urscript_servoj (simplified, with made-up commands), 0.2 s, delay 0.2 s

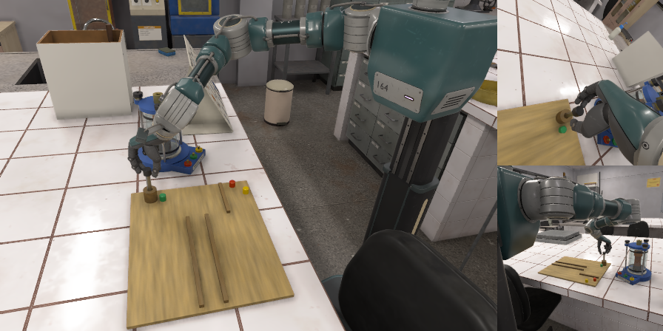R joints 79 45 -98 86 46 -83 108, 620 -280 111, 0 0 -100, 54 -84 0, 32, tips 15 23 124, 24 70 126, 6 70 125, -10 40 66, -21 39 60. Torso joints 814. Base. Camera 785 511 644, -43 -72 -55, -87 49 4
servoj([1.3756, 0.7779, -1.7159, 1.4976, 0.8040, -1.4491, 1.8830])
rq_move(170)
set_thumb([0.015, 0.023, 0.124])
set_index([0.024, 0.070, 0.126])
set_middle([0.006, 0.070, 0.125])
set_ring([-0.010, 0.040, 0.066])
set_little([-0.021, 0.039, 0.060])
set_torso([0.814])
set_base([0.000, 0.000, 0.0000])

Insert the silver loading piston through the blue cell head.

servoj([1.3756, 0.7794, -1.7157, 1.4983, 0.8038, -1.4484, 1.8824])
rq_move(206)
set_thumb([0.015, 0.029, 0.124])
set_index([0.024, 0.061, 0.125])
set_middle([0.006, 0.062, 0.125])
set_little([-0.021, 0.039, 0.059])
set_base([0.000, 0.000, 0.0001])
